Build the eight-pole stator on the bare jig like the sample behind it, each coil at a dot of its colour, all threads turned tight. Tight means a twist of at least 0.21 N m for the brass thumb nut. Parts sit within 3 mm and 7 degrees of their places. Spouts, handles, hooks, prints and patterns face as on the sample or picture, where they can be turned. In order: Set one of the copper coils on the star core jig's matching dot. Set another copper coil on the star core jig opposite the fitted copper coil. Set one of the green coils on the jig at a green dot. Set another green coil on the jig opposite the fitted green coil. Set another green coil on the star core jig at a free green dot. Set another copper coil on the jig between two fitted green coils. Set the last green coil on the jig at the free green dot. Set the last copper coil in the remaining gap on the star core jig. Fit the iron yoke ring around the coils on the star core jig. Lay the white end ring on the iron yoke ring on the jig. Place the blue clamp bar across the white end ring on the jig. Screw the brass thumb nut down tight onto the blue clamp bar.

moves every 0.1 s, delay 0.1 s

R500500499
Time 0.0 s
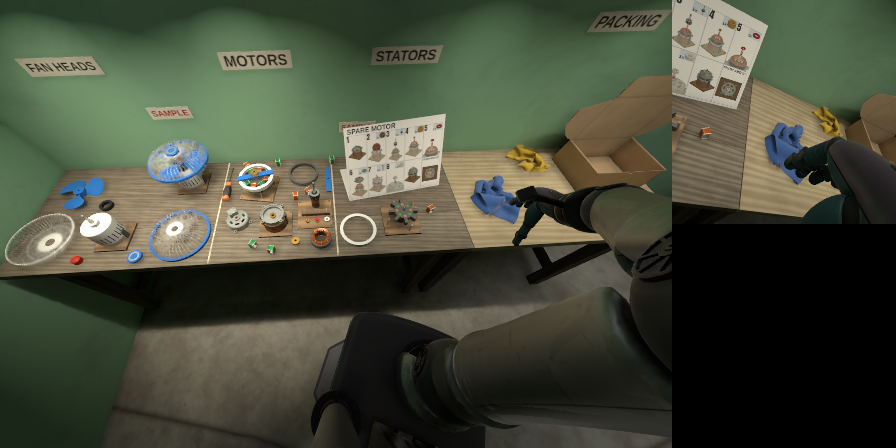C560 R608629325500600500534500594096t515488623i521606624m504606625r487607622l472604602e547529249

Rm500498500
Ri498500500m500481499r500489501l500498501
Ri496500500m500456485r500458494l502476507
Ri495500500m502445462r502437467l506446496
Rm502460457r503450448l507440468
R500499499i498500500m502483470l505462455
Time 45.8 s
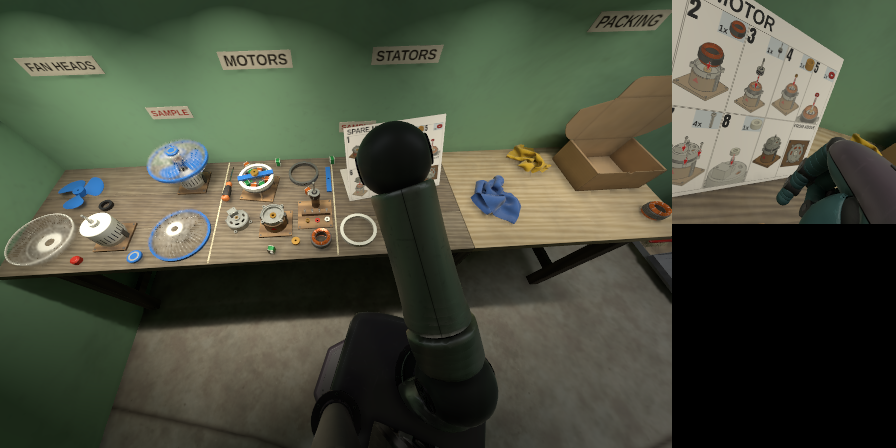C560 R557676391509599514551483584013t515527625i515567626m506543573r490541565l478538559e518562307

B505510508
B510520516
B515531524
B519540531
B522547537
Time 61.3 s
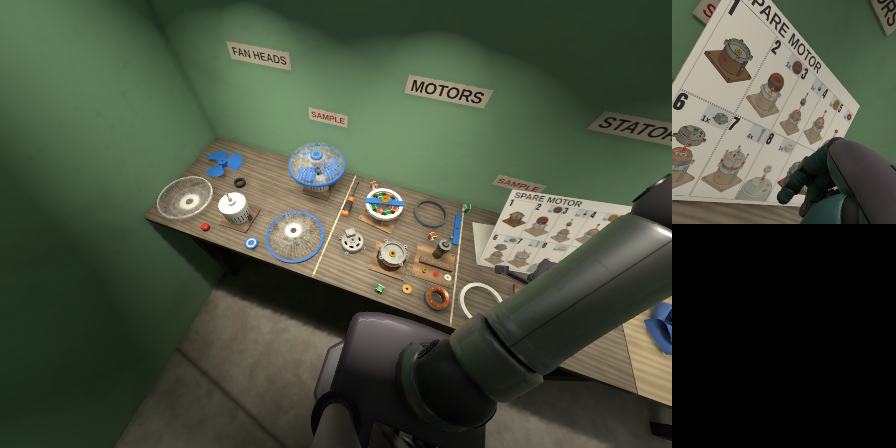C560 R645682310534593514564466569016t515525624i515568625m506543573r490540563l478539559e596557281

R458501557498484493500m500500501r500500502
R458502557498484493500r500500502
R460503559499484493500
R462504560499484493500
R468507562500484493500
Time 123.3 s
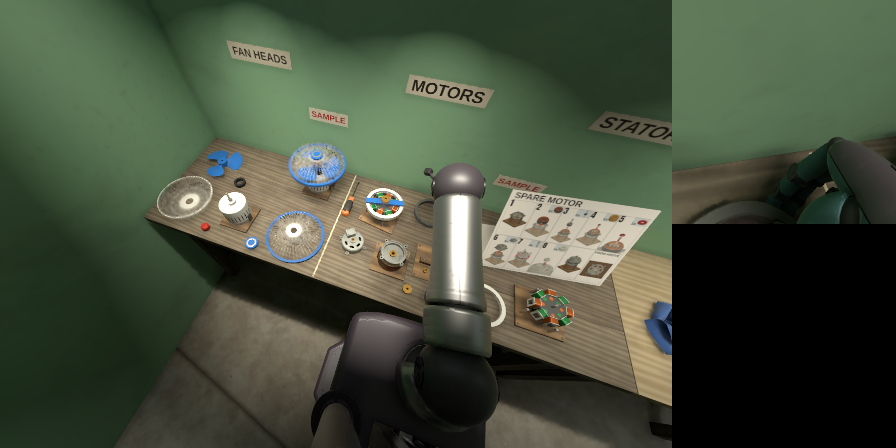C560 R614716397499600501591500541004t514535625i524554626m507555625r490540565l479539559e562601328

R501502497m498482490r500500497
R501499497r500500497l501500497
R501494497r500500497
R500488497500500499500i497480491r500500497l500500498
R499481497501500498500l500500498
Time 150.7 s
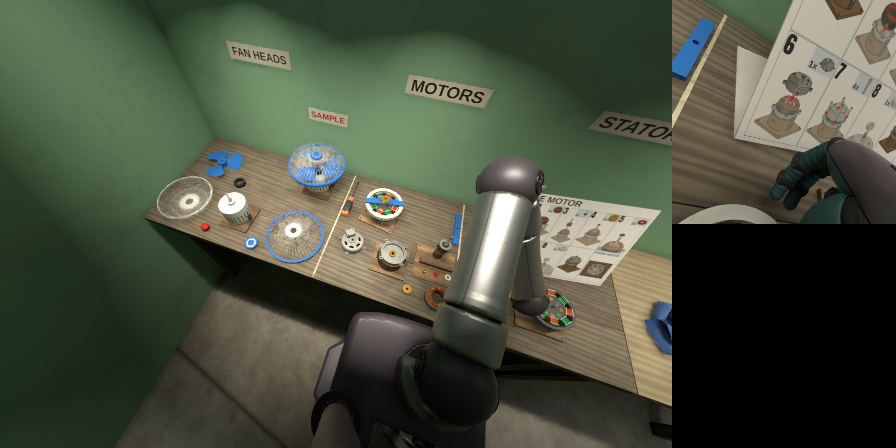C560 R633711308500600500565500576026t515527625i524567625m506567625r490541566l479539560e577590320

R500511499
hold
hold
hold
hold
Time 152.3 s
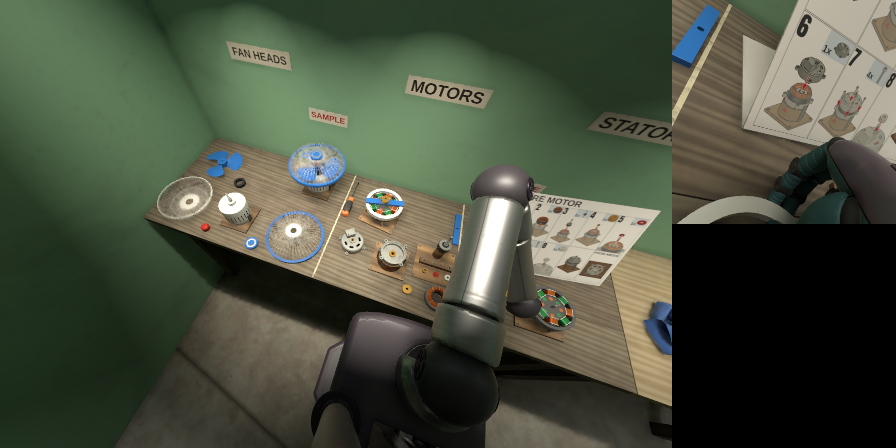C560 R633716308500600500565500576007t515537624i524559625m506559625r490541564l479539558e578596321

R500480499t502517494r500500497l501500497
R501464499
R504450499499500501500r500500497l500500498e489453487
R509443498
R517440497r500501497l500500498
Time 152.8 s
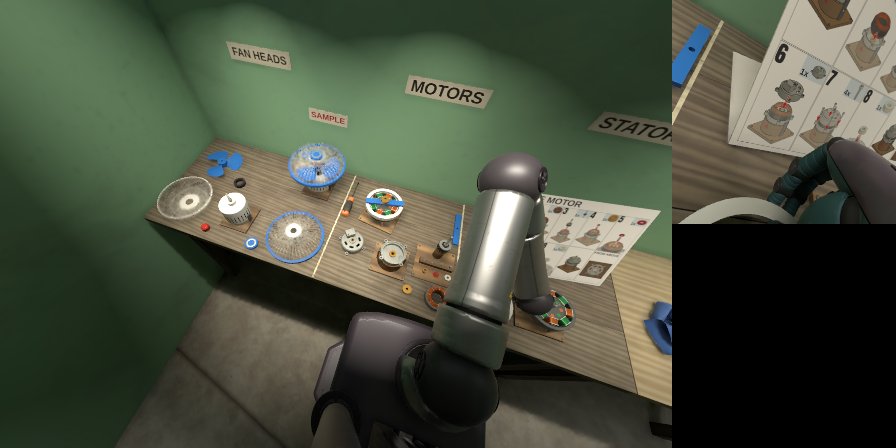C560 R634704308500600500565500576007t515537624i523559625m506558625r490540560l479539554e576586319

R527444495
R539452494e508466475
R549464493499500501500r499501499l500501499e517483480
R557476492e526499485
R562487491
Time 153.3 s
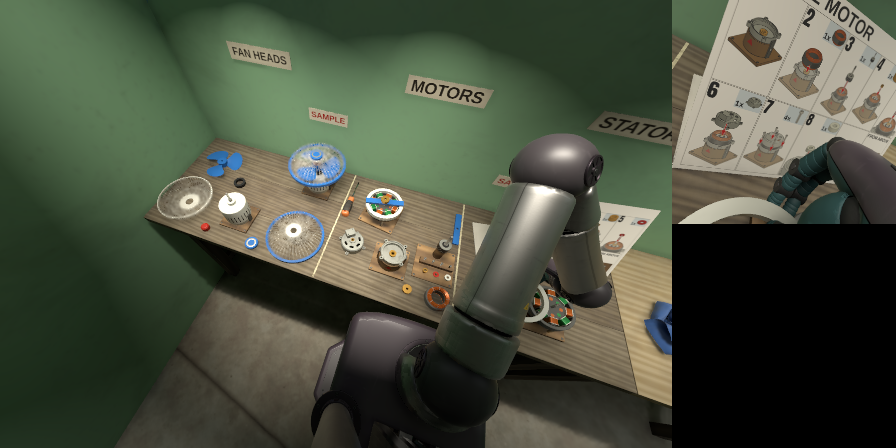C560 R648684307499600499565502576007t515537624i523559625m506558625r490542557l479540552e577569309

R563497491499500501500m500493497r500501499l500501499
R562505491
R558513492
R546521493
R529527495500501500500
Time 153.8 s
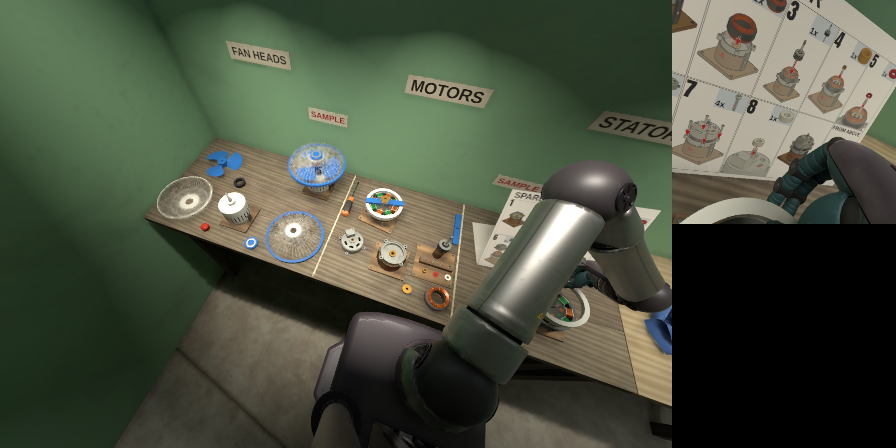C560 R674684303497600498565504576007t515537624i523559625m507558625r490542556l478541551e593577304

R513524498
R504515499
R500505500500500499500
hold
hold
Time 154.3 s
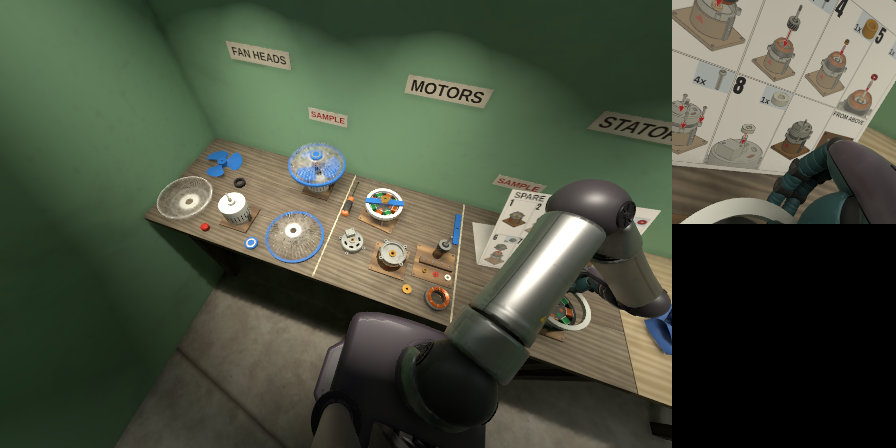C560 R680692302497600498566504575007t515537624i523559625m507558625r490542556l478541551e600585302

hold
hold
hold
R498499499
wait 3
R497504499500502500500
R497510498500503500500
R497513498500503500500
R498511498
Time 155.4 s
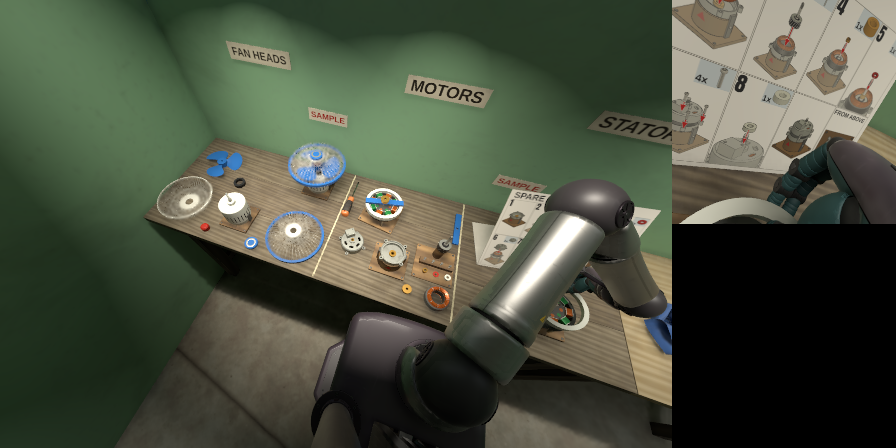C560 R679693302498600498567503574007t515537624i523559625m507558625r490542556l478541551e600586302

R499509499
R499507499
R500506500
R500505500
R499504500
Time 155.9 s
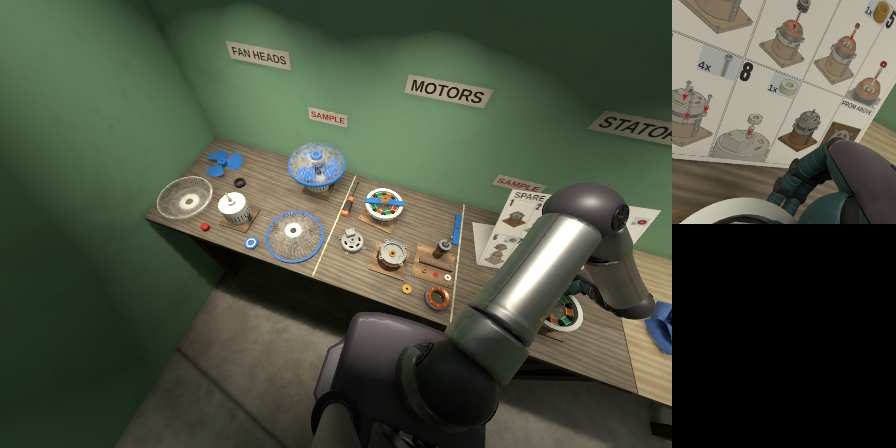C560 R679698302498600498568503573007t515537624i523559625m507558625r490542556l478541551e601588303

R499503499
R499502499
hold
hold
hold
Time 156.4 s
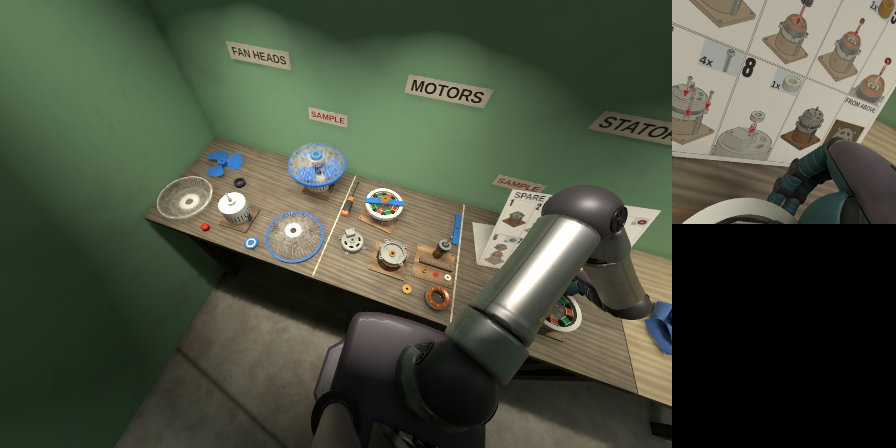C560 R679699302498600498568503573007t515537624i523558625m507558625r490542556l478541551e602589302

hold
Rt501509498i499496499m500496499
Rt500499500i500499500m500499500
Rt500498500i500502500m500502500
Rt500496500i500504500m500504500
hold
Ri500502500m500501500
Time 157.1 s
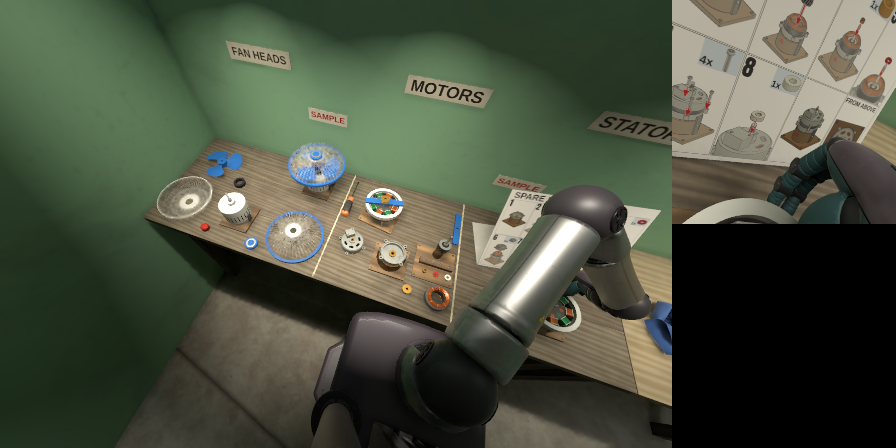C560 R679700302498600498568503573012t515534625i524561626m507561625r490542556l478541551e602590302

hold
Rt501498500i500499500
R499497499
R499494499t501497500
R499485499e494493503
R499475500501500499500
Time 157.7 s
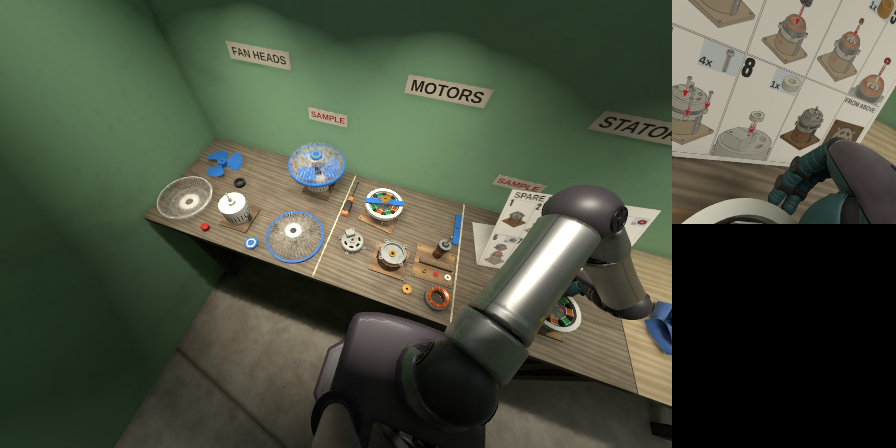C560 R679699302498600498568503573015t515532624i524562626m507562625r490542556l478541551e602589302

R498467500502500498500t500499500r500499502l500499501
R498463499r500497503l501497503
R499468499t500501500i500501500r500498506l501499505
R499480499501500499500m500501500r500499504l500499503
Rr500500503l500500502
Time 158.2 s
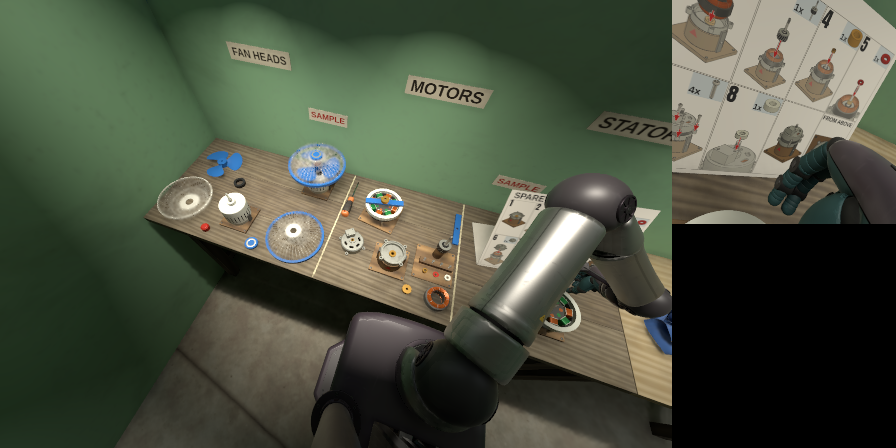C560 R679687302499600499568501573017t515530624i524562626m507562625r490540560l479539554e598582302

Rr500500502l500500502
Rr500500502
Rr500500502l501500502
Rr500500502
Rt499495501i500506501m499496498
Rt499482503i498520503m498485485
Rt499468501i496533501m499482468l500500501
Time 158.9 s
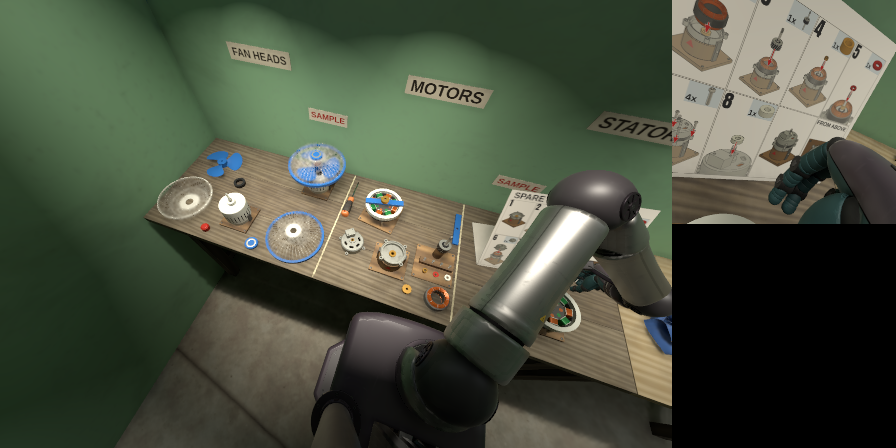C560 R679685302500600500568500573018t515530625i524564626m507562625r490540565l479539558e597580302

Rt500464498i493534497m500487463r500500501
Rt500474496i494522495m501495470
Rt501487497i496510497
Rm501499493
Rm500500495
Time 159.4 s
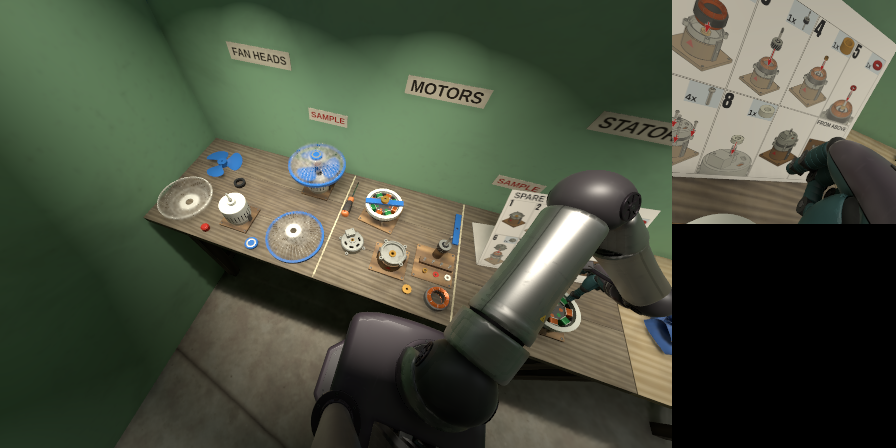C560 R679685302500600500568500573069t515490624i516603625m506543580r490540566l479539559e597580302

R497498500500501500500t500506501i499495501m500501496
R487495505500505500500t500511501i499484500
R473490512500511500500t500513501i500484498
R459487520500517500500t500511497i500487492
R448486525500521500500t500510491i501487484e442472520
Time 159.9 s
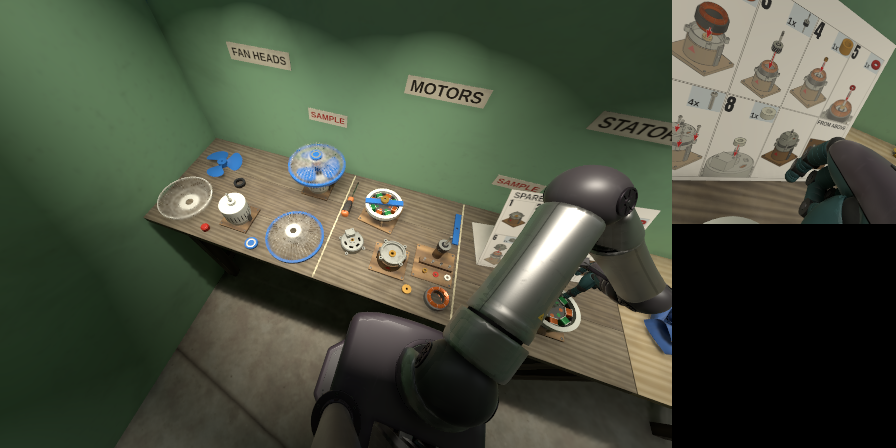C560 R676684304500600500572500570053t515499625i515590624m506544574r490540566l479539559e593578304

R443489529500523500500t500513483i501489486e436473518
R441492531500523500500i501491491e435475514
R441495533500524500500t501511491i501498498e439477508
R442498533499524500500i500498500e446477501
R443501534499524500500t500503500i501494499m500500499r500500499
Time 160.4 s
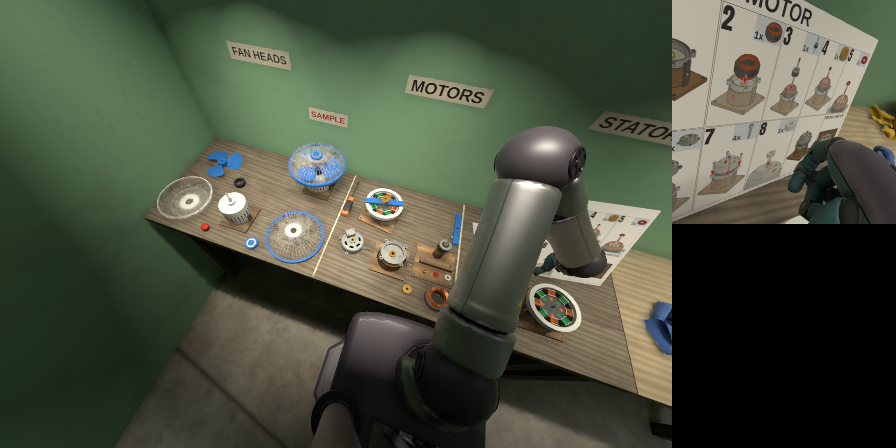C560 R653679316500600501590500543027t516517608i516574608m506544574r490540566l479539559e568566311

R444504535500524500500t500501500i500496500m501500500r500501500
R445506536500524500500t500502499m500500501
R446508537500524500500t500501499i500498500m500500501
R448511539499524501500t501509497i502491497m500500497r500500498l500501498e497498498
R451514542499524501500t500501500i500501500m500500499r500499500l500500501e497510509
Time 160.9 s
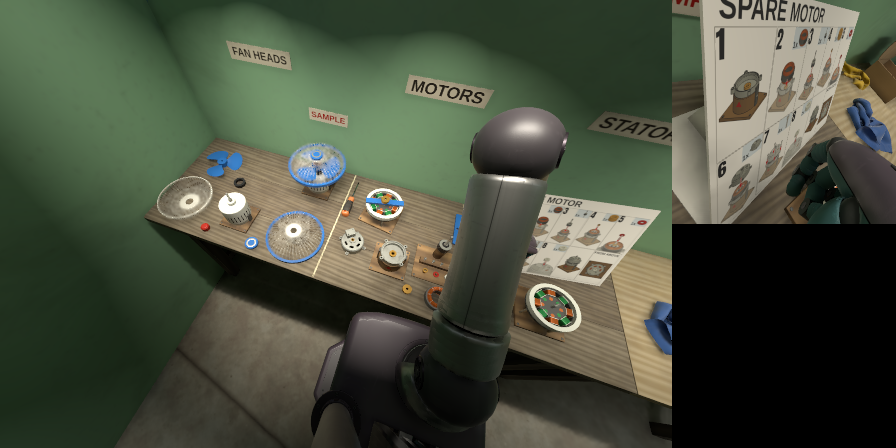C560 R630681332501600501600499509020t516522606i517570608m506544575r490541566l479539559e556557307

R459520545499524501500l500500501e499522519
R467525548500523501500m500500502e501533526
R481532550500521501500r500500501e507545531
R495537550500518500500e513554532
R511540548500512500500
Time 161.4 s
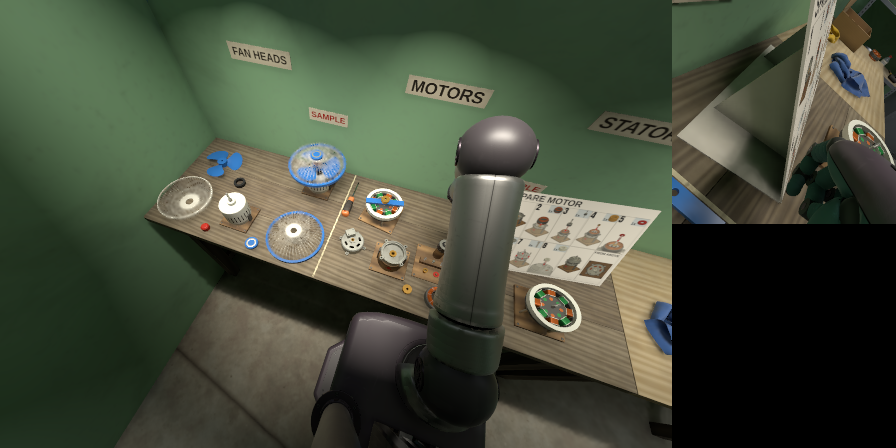C560 R614690352500600500597500475019t516524606i517571608m506543574r490540566l478539560e556567315

R521540543
R523537532
R518532521
R511521511
hold
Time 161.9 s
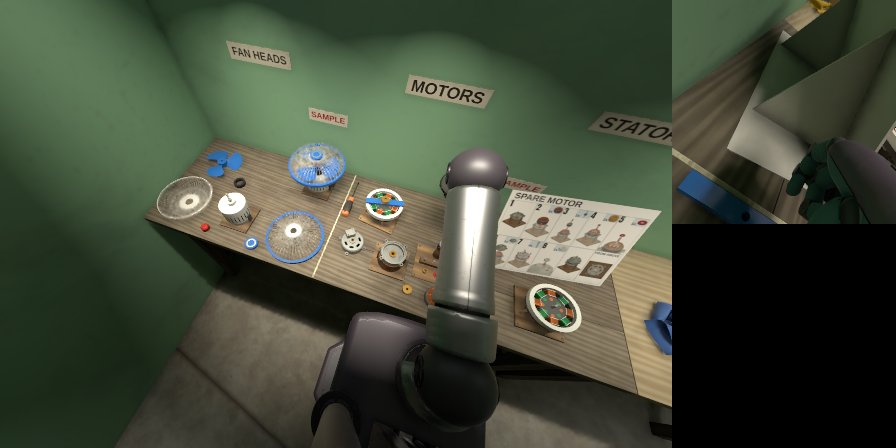C560 R620707369500600499593500464019t516523606i517571608m506544574r490540566l478539560e563590324

hold
hold
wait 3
R501499499
R502499499
hold
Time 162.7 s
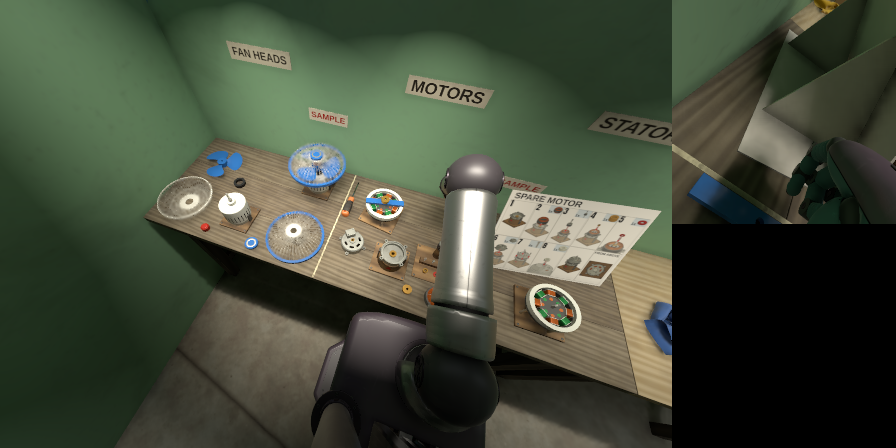C560 R622709370500600500594500465019t516523606i517571608m506544574r490540566l478539560e564593325

hold
hold
R499510498
R499520497500499500500t500503499i500497499m500500499r500500499l500500499
R499527497t501501500i500499500m499500500r500501500l501500500
R500526498t501504499i501496499m500500499r500501499l501500499
